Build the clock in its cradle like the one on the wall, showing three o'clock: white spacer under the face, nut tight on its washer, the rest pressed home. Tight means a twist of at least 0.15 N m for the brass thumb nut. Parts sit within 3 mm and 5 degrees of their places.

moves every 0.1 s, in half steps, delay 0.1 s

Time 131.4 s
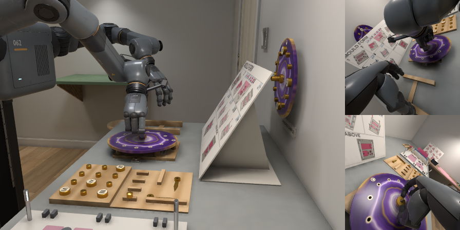C514 R473575455500600500495500400009t516528608i525563609m506545563r486543557e428480421 L480557514500600501432500573082t517503624i528404624m506404625r483404621e420494607

R502502501502488501500t499500500i500499500
R501502498500472500500t500499500i500501500
R504502495499452502500t500498500i500502500
R505500494499424502500t500497500i500502500
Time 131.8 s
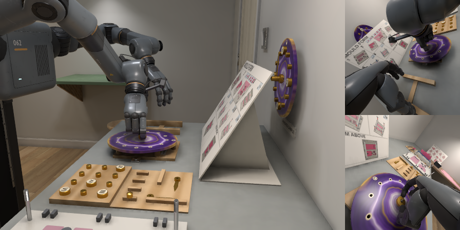C514 R473576455500600500506500400010t516528608i525564609m506545563r486543557e427479419 L480557514500600500432500573082t517503624i528404624m506404625r483404621e420494607

R507500495502400501500i500502500e466468447
R504500495502388501500t500498500i500501500e456468436
R503498497500386500500
R502498501502384501500e444504413
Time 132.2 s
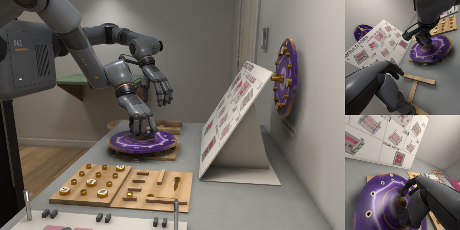C514 R475576454500600500568500427014t516525608i526566609m506545563r486543557e421474409 L480557514500600500432500573082t517503624i528404624m506404625r483404621e420494607

R503500503500384503500
R504502501500386500500t501501500i500501500m500499505r500499504e447500439
R504500501502386501500m500500506r500498506
R502498504502384501500t501501500m500500506r500498507
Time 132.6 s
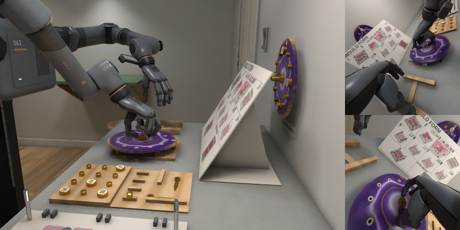C514 R476576454500600499600500504015t516524608i526566609m506545564r487542558e409473393 L480557514500600500432500573082t517503624i528404624m506404625r483404621e420494607

R505498504502386501500m500500505
R505498504502386501500m500499505r500500503e530466552
R505496507503386500500r500500502e539492550
R499498507502386501500m500500502e543536527
